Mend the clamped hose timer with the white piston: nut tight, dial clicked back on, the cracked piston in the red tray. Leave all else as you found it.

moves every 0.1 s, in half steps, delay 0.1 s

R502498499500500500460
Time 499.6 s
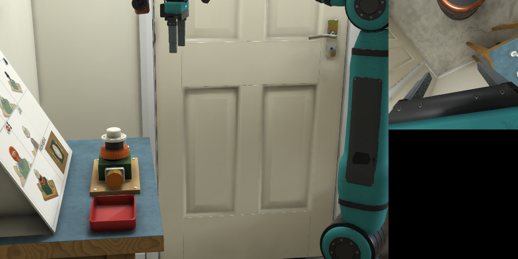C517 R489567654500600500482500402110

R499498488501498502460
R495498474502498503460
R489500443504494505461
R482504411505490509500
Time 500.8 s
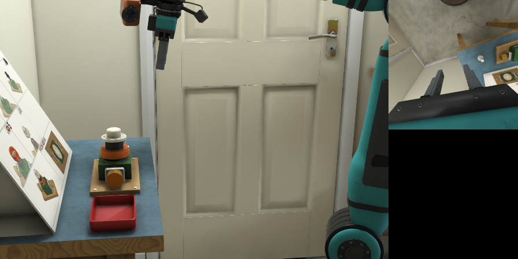C517 R479572610483598505499505400048

R466518354496484518500
R466520354496482518500
R466522354495482519500
R465522353495482519500
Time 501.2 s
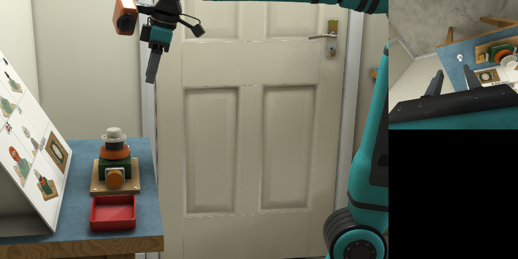C517 R473575587473596503507505400048

R465524353493482518500
R466524354491482517500
R466526362491484517500
R471524374491484515500
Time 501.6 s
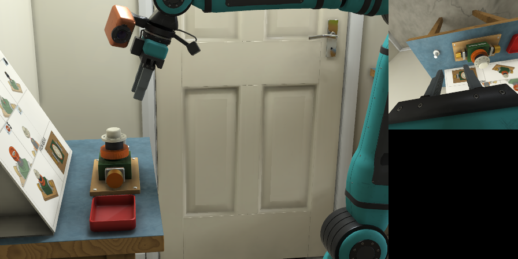C517 R467580563464593497517503401048

R475522398491488512500
R481518426493490508500
R489512456495494506500
hold
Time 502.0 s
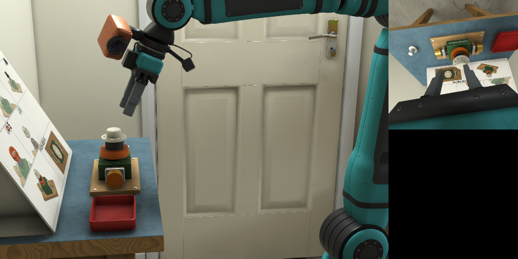C517 R463583547459591491523501403048

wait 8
R503496500
hold
hold
hold
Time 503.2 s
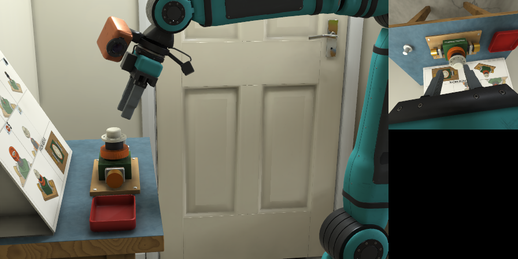C517 R462584545458590490524500403048

R495504494
R486514485500498500500
R477530477
R473540475500496500500
R476540478
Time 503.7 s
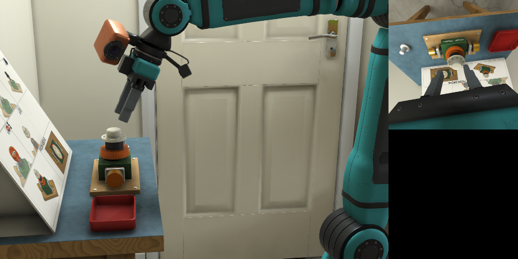C517 R460586544458590490525500403048

R482532486
R491520492
hold
hold
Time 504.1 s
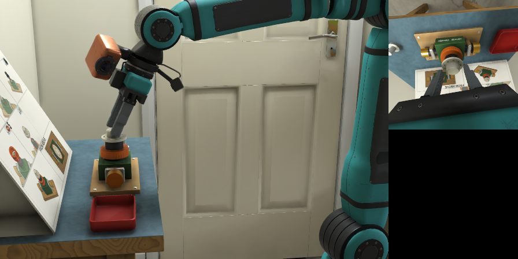C517 R457592541458590489526500403048

hold
R501498502500500500460
R501496502500500500460
R501496502500500500460
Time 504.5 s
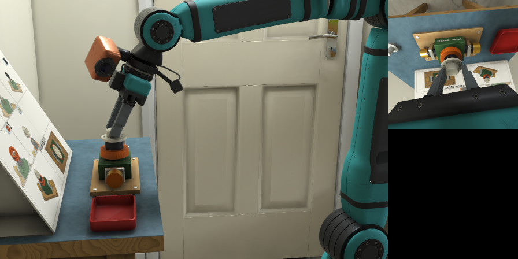C517 R456592540458590489526500403030

hold
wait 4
R503482500
R502470503
R497462515500502500500
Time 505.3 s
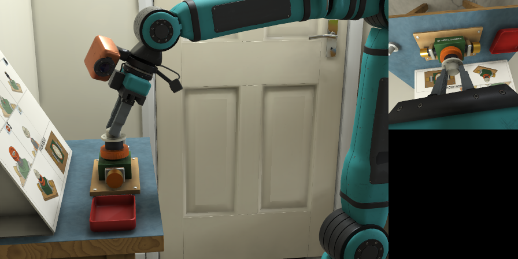C517 R456591540458590489526500403029

R488470534500506500500
R476486564500510500500
R467504588500514500500
R461520606500516500500
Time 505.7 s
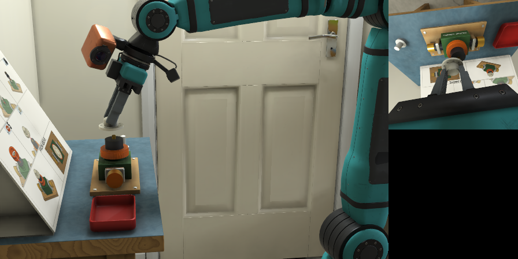C517 R454588547458590490523500403029

R458534613501518502500
R458548613501518502500
R460560609501520502500
R466574597503518500500
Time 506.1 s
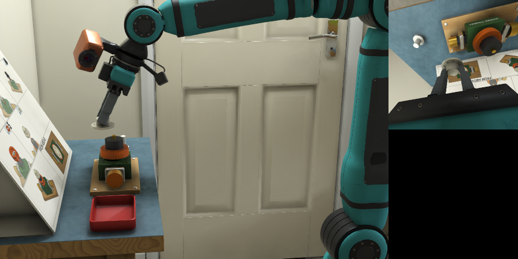C517 R447593564457590494513499401029

R471582583503518500500
R480582559503516500500
R488576537500514500500
R496556518
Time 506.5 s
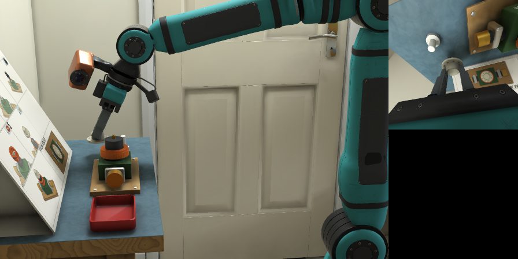C517 R442607577457590499503500400029

R501540507
R501524502
R502516499
hold
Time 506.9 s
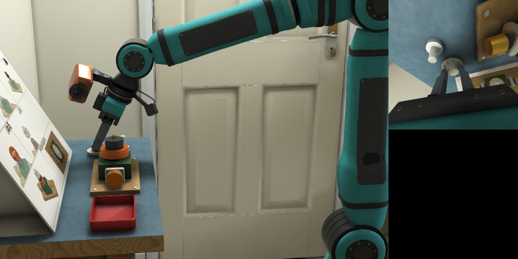C517 R441613579457590500501500400029

R503504500500500500520
hold
R501498502
hold
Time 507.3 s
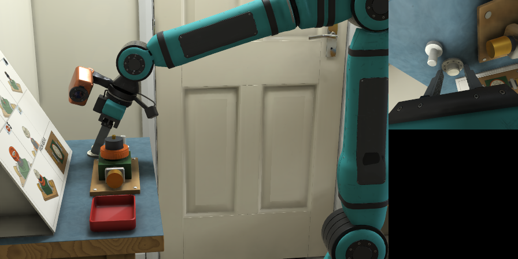C517 R442615579457590500501500400049

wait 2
R503492500
R503484498500502500500
R507466487495510494500
R513450475487520487500
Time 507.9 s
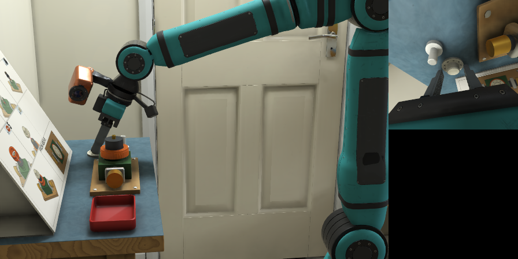C517 R441614579457590500500500400049

R519442460483530481500
R524440446483536478500
R528444435483538475500
R532448430486540475526
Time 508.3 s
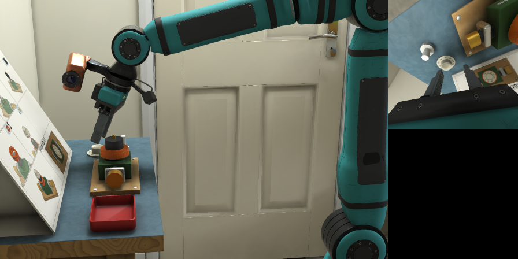C517 R444606573465594498486493401049

R532452427488540474500
R535456425490540475500
R534460423492540473500
R536464422493542475500
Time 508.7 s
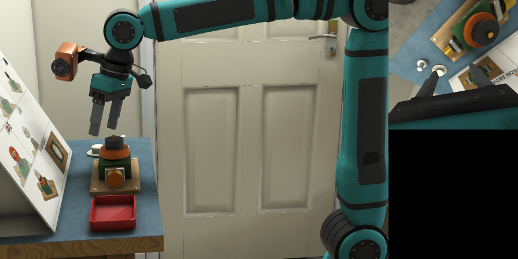C517 R449598561478598498463489408075

R536468419496542475500
R534474420499542476500
R532486430500538477500
R526502442501532482500
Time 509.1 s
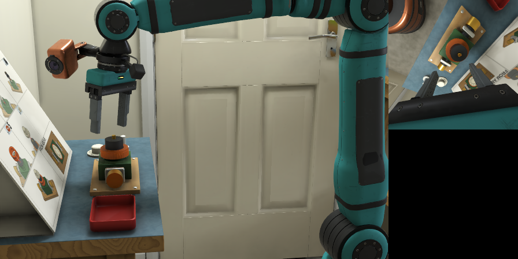C517 R454593548491600499441494419075

R517532464500520487500
R511554481
R506562495500504497500
R503554500
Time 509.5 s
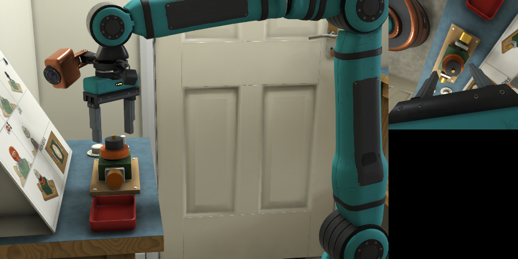C517 R457597541500600500430500429075

R503534500
R501516502
hold
hold
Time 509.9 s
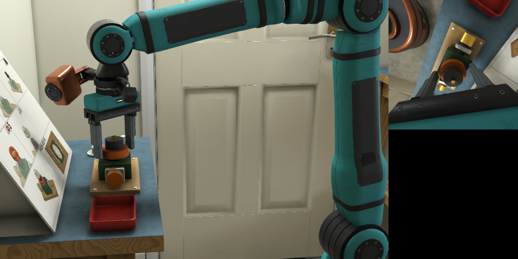C517 R457604540500600500429500429075

R502498503500500500460
R503498500500500500460
R503498500500500500460
R503498500498500501490
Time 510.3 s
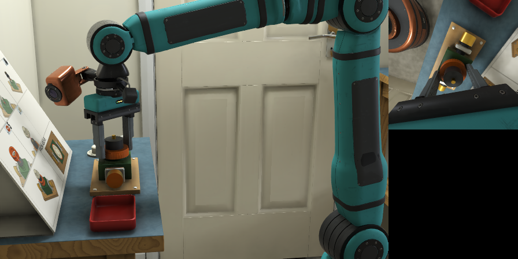C517 R457604541500600501429501429059

R503498500498500501490
R503498500500500500490
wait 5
R503498500500456500500
R503498500500414500500
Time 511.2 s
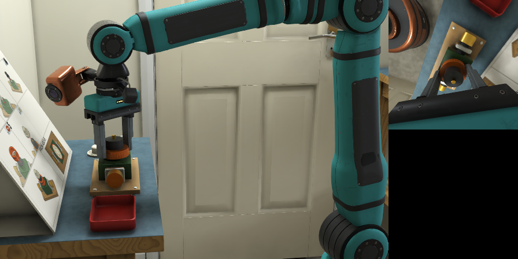C517 R458604541500600501430501429059

R503498500500378500500
R502498499500366500500
R502498499500362500500
R502498499500362500500
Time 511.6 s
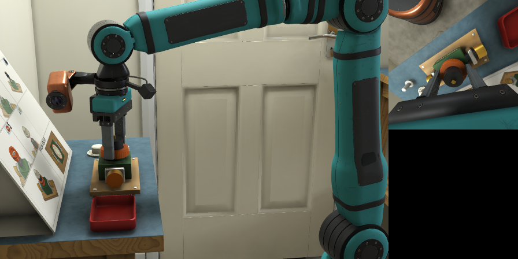C517 R458604541500600500487500401059

R502498499500362500500
R502498499500362500500
R502498499500362500500
R502498499500362500500
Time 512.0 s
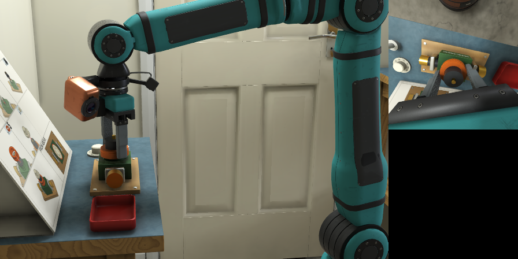C517 R458604541500600500560500420059

R502498499502360499500
R502498499502360499500
R503498498502360499500
R503498498500362500500
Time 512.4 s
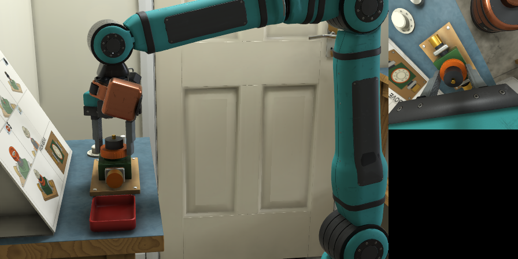C517 R457604541500600500599500486059

R503498498500362500500
R503498498500362500500
R503498498500362500500
R503498498502360499500
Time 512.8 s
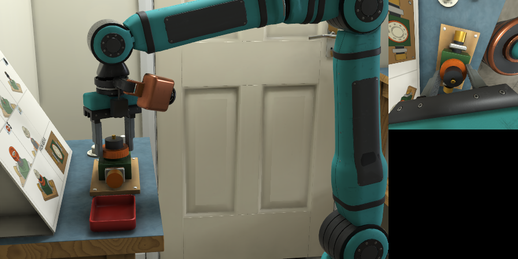C517 R457604541500600500581500559059

R503498498502360499500
R504498499502368499500
R504498499502404499500
hold
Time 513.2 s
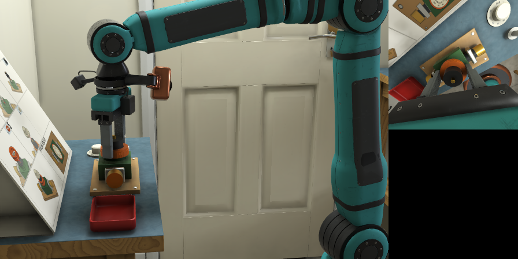C517 R457604541500600500518500598059

R504498499
hold
hold
hold
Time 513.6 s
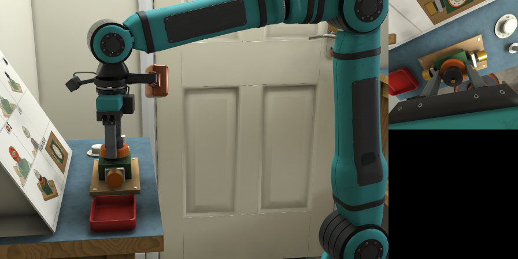C517 R457604541500600500503500600059

R503498500500500500500
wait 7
R501498502500500500510
R501498502500500500509
hold
hold
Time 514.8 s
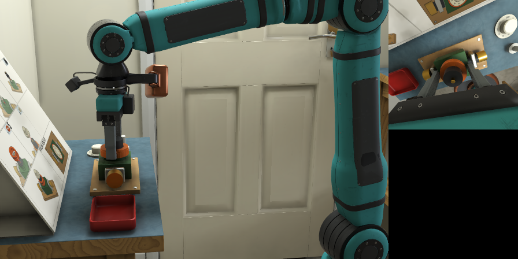C517 R457604541500600500503500600068

R503496500500510500500
R504496499500548500500
R504498499500592500500
R504498499500624500500
R503498500500638500500
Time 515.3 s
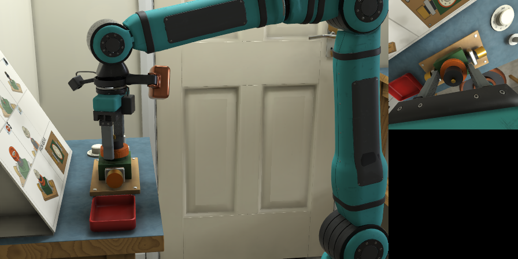C517 R457604541500600500524500597068

R503498500500642500500
R502498503500644500500
R502496503498644501500
R502496503498644501500
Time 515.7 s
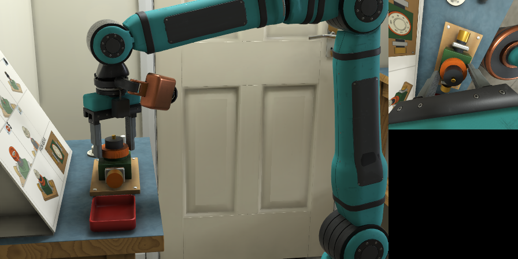C517 R457604541500600501586499551068

R503496500498644501500
R503498500498642501500
R503498500498642501500
R501498502498642501500
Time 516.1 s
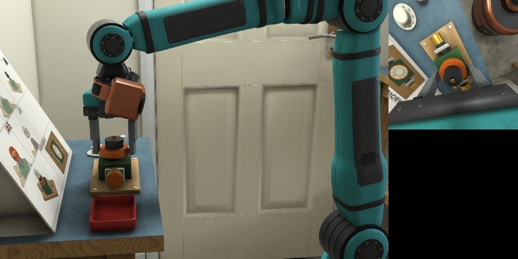C517 R457604541500600501596500472068

R501496502498644501500
R501498502501644502500
R503498500501644502500
R503498500501642502500
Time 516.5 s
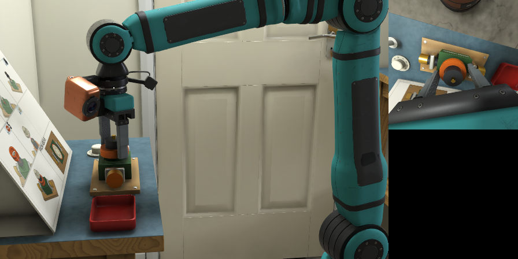C517 R457604541500600500546500411068

R503496500500642503500
R504496502498642501500
R504496502500644500500
R501498502500644500500
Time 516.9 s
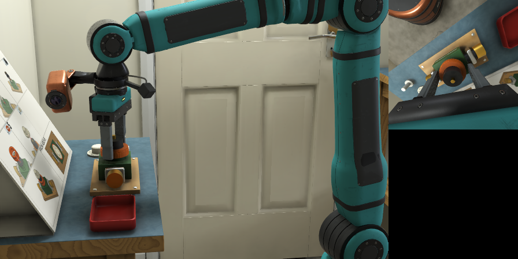C517 R457604541500600500468500405068

R501498502501644502500
R501498502501644502500
R503496500500642500500
R503498500500642500500
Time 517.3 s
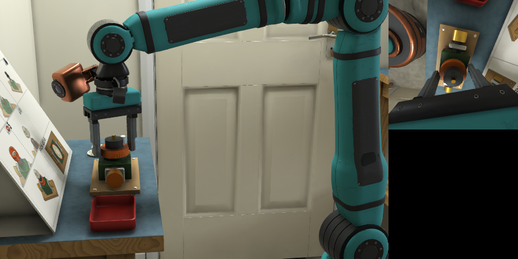C517 R457604541500600500405500468068

R501498502500642500500
R501498502500644500500
R501496502500644500500
R503496500500634500500
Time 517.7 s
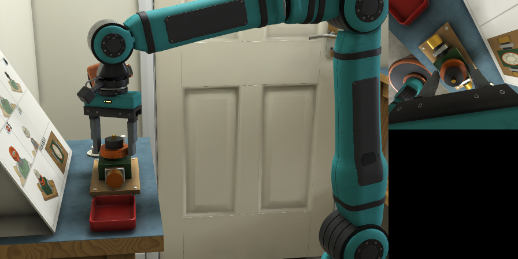C517 R457604541499600500407499538068

R503496500500594500500
hold
R502498503499518498500
hold
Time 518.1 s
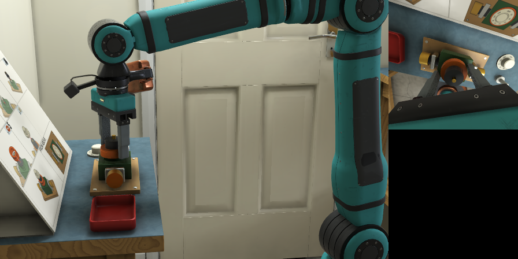C517 R457603541499600500445499583068

hold
R501498502500500500460
R503498500500500500460
R503498500500500500460
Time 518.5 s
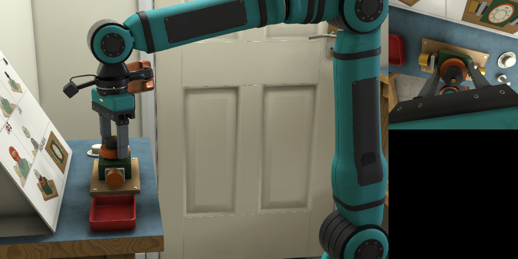C517 R457604541500600500447500585067

R503496500500500500490
R503496500500490500490
R503496500500450500490
R503496500500406500500
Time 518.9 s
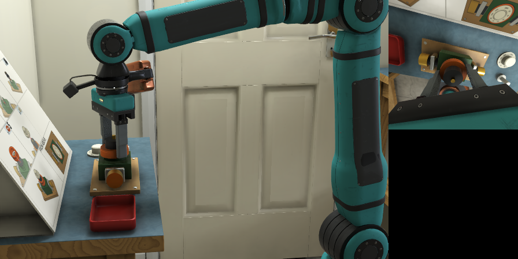C517 R457604541500600500446500584059

R503496500500374500500
R503496500500362500500
R503496500500358500500
R503496500500356500500
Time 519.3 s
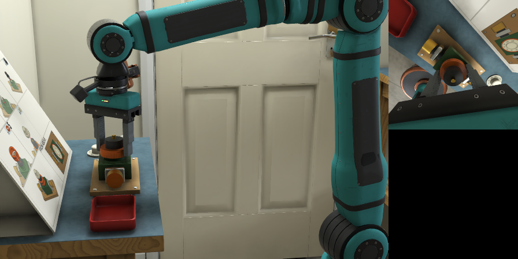C517 R457604541500600500408500539059

R503496500500356500500
R503496500500356500500
R503496500500356500500
R503496500500356500500
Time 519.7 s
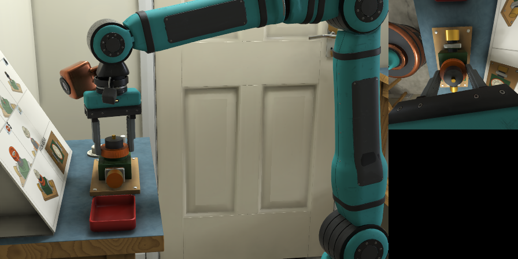C517 R457603541500600500408500461059

R503496500500356500500
R503496500500356500500
R503496500500356500500
R503496500500356500500
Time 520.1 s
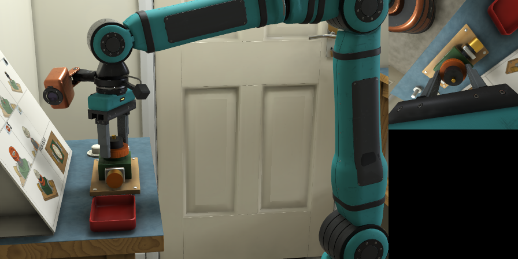C517 R457603541500600500466500406059

R503496500500356500500
R503496500500358500500
R503496500500358500500
R503496500500358500500
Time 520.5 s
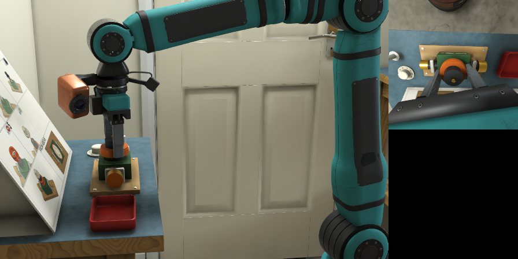C517 R457603541500600500545500411059

R503496500501356502500
R503496500501356502500
R503496500501356502500
R503496500501356502500
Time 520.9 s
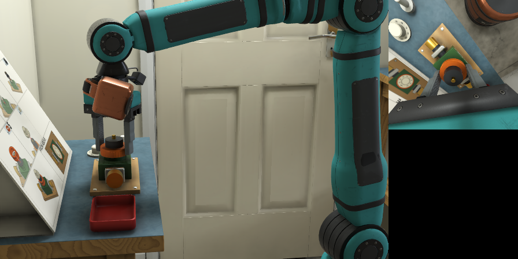C517 R457603541500600500596500471059

R503496500500356500500
R503496500500356500500
R503496500500358500500
R503496500500358500500
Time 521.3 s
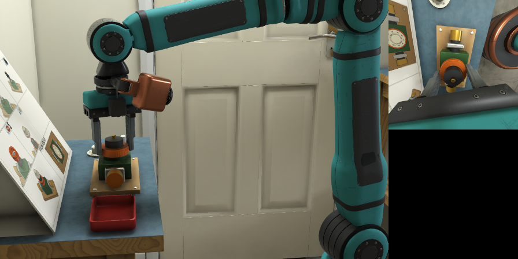C517 R457603541500600500587500550059

R503496500500358500500
R503496500500366500500
R503496500500406500500
R503496500500448500500
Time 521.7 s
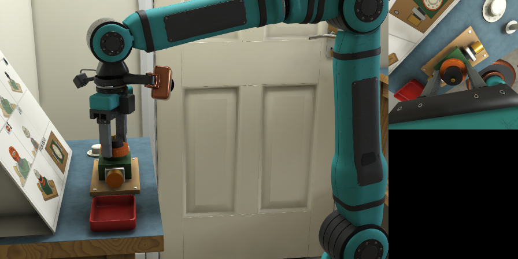C517 R457603541500600500525500597059

hold
hold
hold
R503496500500502500510
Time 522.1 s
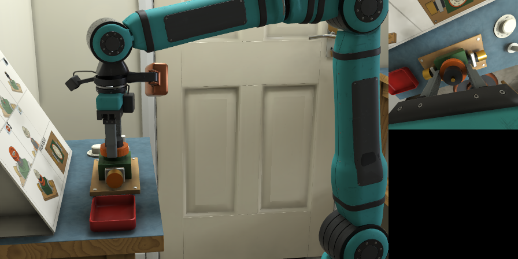C517 R457603541500600500502500600059

R503496500500502500509
hold
R501498502500528500500
R501498502500572500500
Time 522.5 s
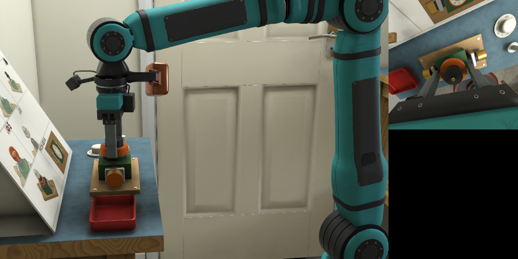C517 R458603541500600500503500600068

R501498502498612501500
R501498502498634501500
R501498502498640501500
R503498500500642500500
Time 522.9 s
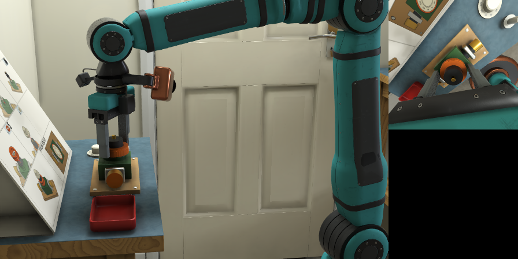C517 R457603541500600500551500586068

R503498500500644500500
R503498500500644500500
R501496502498644501500
R501496502498644501500
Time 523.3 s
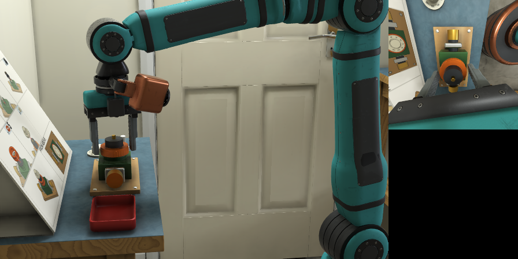C517 R457603541500600501597499523068

R502496503498644501500
R504498502498644501500
R503498500500642503500
R503498500501642502500
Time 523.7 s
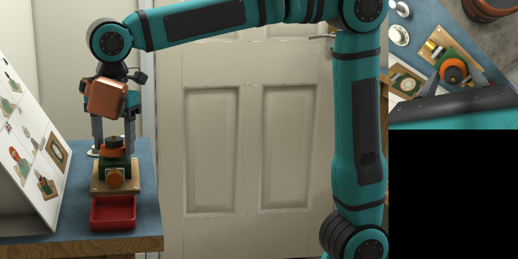C517 R457603541501600500583500445068

R503498500501642502500
R501498502500644500500
R501496502500644503500
R501496502500644503500
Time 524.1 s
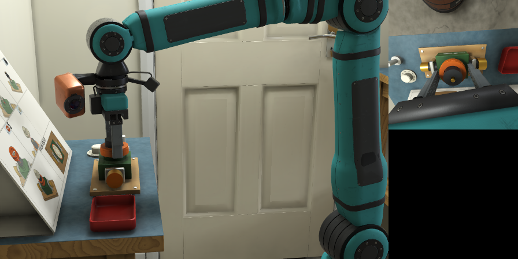C517 R457603541501600500517500402068

R503496500501644502500
R503498500500644500500
R503498500500642500500
R501498502500642500500
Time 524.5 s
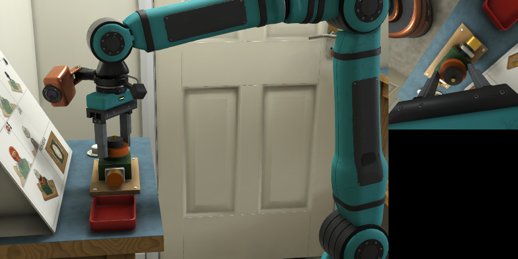C517 R457603541500600500440500420068

R502496503501644502500
R502498503500644500500
R503498500500644500500
R503498500500642500500
